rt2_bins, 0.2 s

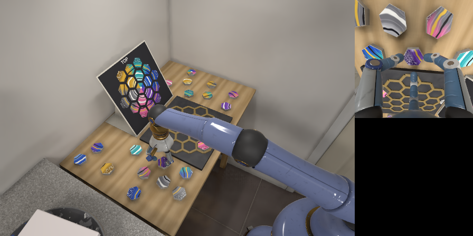R 648 -211 49, 0 1 -100, 71 -70 -1, 49, tips 0 -33 146, 28 16 147, -28 16 146. Base. Camera 486 320 892, 12 -66 -74, -98 -17 -1

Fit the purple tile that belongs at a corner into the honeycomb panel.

0 128 128 120 128 128 130 167 128 128 128 128 128 128 128 128 128 128 128 128
